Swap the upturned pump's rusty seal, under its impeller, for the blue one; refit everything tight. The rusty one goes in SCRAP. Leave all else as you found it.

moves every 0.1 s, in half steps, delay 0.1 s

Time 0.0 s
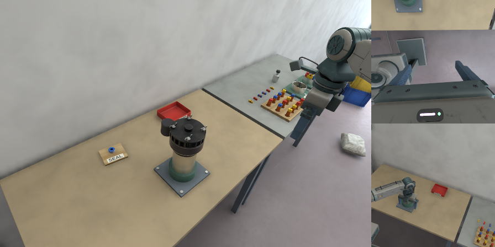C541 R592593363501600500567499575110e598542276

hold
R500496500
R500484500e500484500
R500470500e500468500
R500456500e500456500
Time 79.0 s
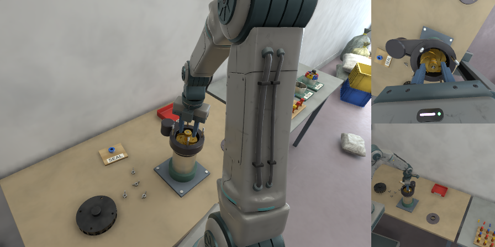C541 R515630389500600500584500446038e523512325

R500500500500628500500
R500500500500628500500
R500500500500628500500
R500502500500628502500
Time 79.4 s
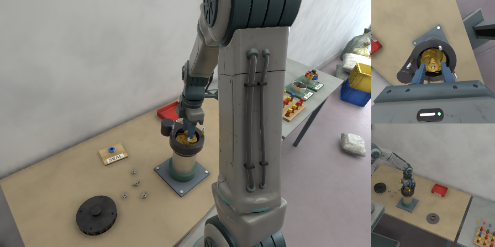C541 R515630389500600500510500400038e518512324

R500502500500610500462
R500500500500564500500
hold
R500500500500502500500
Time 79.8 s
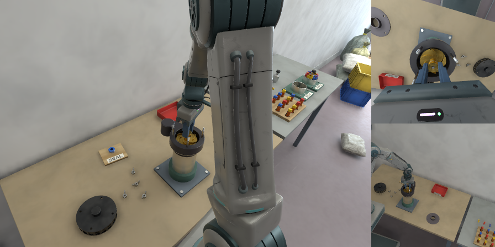C541 R515630389500600500450500413024e515513324

R500498500500480500500
R500498500500436500500
R500498500500394500500
R500498500500374500500
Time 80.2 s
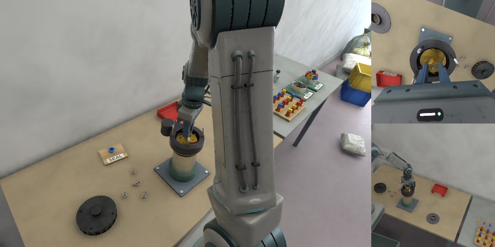C541 R515630389500600500476500403024e517512324

R500498500500372500500
R500496500500372500500
R500496500500372500500
R500496500500372500500
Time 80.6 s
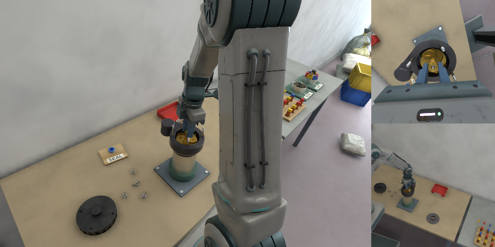C541 R515630389500600500569500428024e521512325

R500496500500372502500
R500496500500372502500
R500494500500372500500
R500494500502372500500e528498502
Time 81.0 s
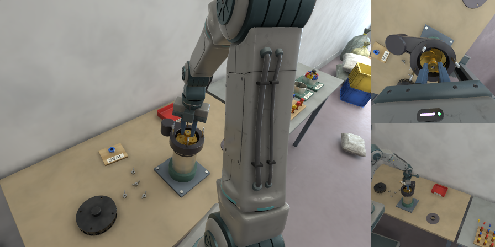C541 R515630389500600500600500497024e525512325

R500494500502372502500
R500494500500372502500
R500494500500372500500
R500494500500372502500
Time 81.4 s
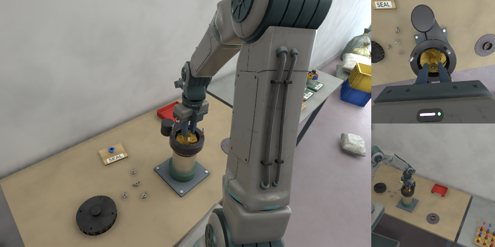C541 R515630389500600500556500583024e530512326

R500492500500372502500
R500492500500372502500
R500492500500372500500
R500492500500372500500
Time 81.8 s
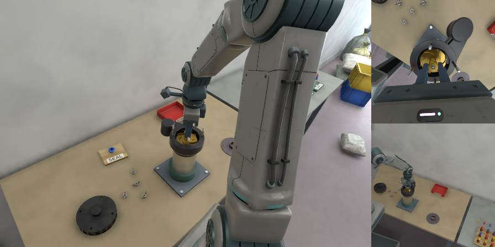C541 R515630389500600500481500598024e535512327

R500492500500372500500
R500490500500372500500
R500490500500390500500
R500490500500436500500
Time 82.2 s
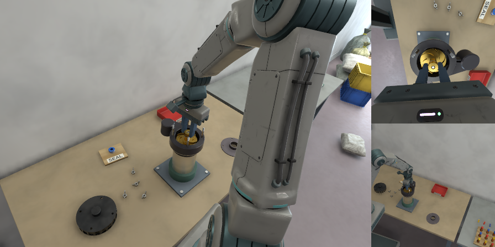C541 R515630389500600500412500548024e539513328

hold
hold
R500490500500500500514
hold
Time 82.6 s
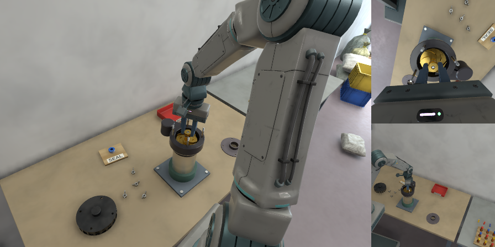C541 R515630389500600500405500531024e540513328

hold
R501502496
R500504498500504500500
R500502498500540500500
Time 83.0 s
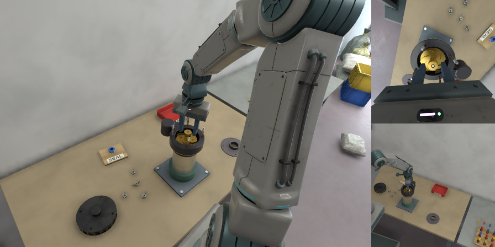C541 R515629389500600500405500531038e540512328

R498500498500586500500
R498500500500618500500
R500502500500628500500
R502502500500628500500
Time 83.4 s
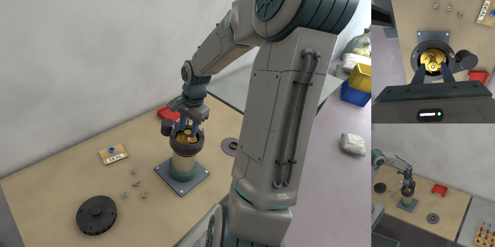C541 R515629389500600500440500580038e535512327

R500500500498628500500
R498500500498628500500
R500500500500628500500
R500500500500628500500e487500495
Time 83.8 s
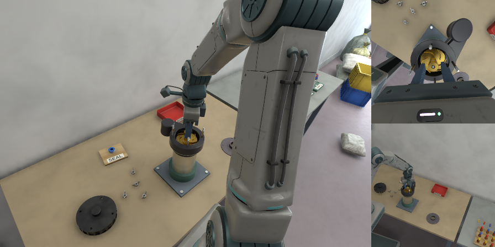C541 R515630389500600500525500597038e531511326

R500500500500628500500
R500502500500628500500
R500502500500628500500
R500500498498628500500
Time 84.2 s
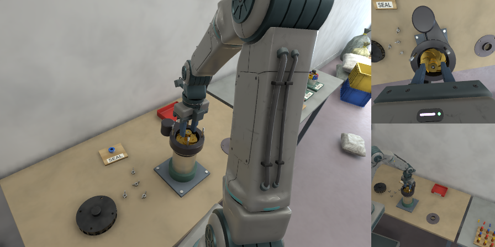C541 R515630389500600500591500542038e527511325

R500500500498628500500
R500500500500628500500
R500502500500628500500
R500500500500628500500
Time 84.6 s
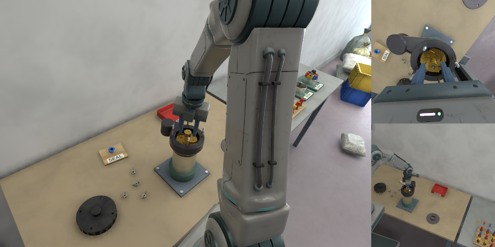C541 R515630389500600500589500455038e523512324

R500500500498628500500
R500500500500628500500
R500502500500628500500
R500502500500628500500
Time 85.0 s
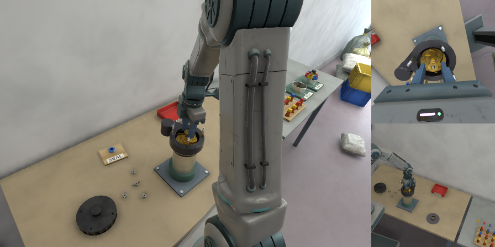C541 R515630389500600500521500402038e518512324

R500502500498624500462
R500500500498588500500
R500500500500540500500
hold
